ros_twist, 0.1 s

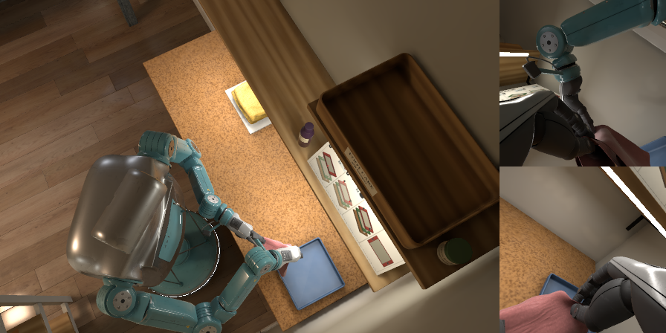R 548 -5 196, 4 1 -100, 94 35 4, 0, tips 16 42 122, 20 56 125, 4 57 124. L 440 19 195, 71 -28 -64, -60 24 -77, 0, tips 13 -40 125, 20 -51 126, 4 -51 126. Base. Camera 449 -173 1698, -6 30 -95, 98 18 -1

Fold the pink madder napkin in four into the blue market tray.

right_twist: {linear: {x: 0.023, y: -0.016, z: 0.000}, angular: {x: 0.06, y: -0.02, z: -0.13}}
right_gripper: {position: 0.000}
right_thumb: {thumb_x: 0.000, thumb_y: 0.000, thumb_z: 0.000}
right_index: {index_x: 0.000, index_y: 0.000, index_z: 0.000}
right_middle: {middle_x: 0.000, middle_y: 0.000, middle_z: 0.000}
left_twist: {linear: {x: 0.034, y: -0.003, z: 0.000}, angular: {x: 0.06, y: -0.02, z: -0.13}}
left_gripper: {position: 0.000}
left_thumb: {thumb_x: 0.000, thumb_y: 0.000, thumb_z: 0.000}
left_index: {index_x: 0.000, index_y: 0.000, index_z: 0.000}
left_middle: {middle_x: 0.000, middle_y: 0.000, middle_z: 0.000}
cmd_vel: {linear: {x: 0.000, y: 0.000}, angular: {z: 0.00}}
